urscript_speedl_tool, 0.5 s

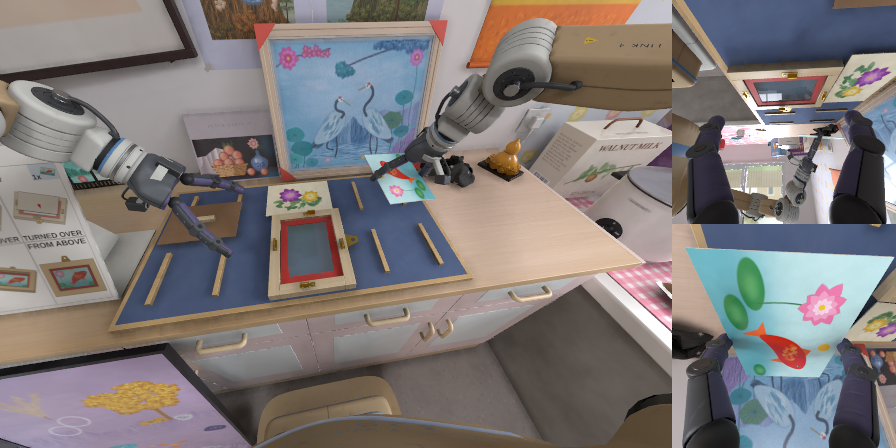R 164 337 482, -24 87 43, -95 -12 -28, 123, tips 0 -68 147, 0 71 147. L -189 293 291, 65 76 10, -15 0 99, 126, tips 0 79 144, 0 -79 144. Base. Head -10 47. Camera 444, 0 73 68, 100 0 0

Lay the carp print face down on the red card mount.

speedl(in_tool([0.026, 0.084, -0.052, -0.54, -0.41, -0.24]), a=5) # right
rq_move(37) # right
set_thumb([0.000, 0.000, 0.000]) # right
set_index([0.000, 0.000, 0.000]) # right
speedl(in_tool([-0.067, -0.009, 0.051, 0.00, -0.67, 0.00]), a=5) # left
rq_move(0) # left
set_thumb([0.000, 0.000, 0.000]) # left
set_index([0.000, 0.000, 0.000]) # left
set_base([0.000, 0.000, 0.000])
set_head([0.00, 0.00])
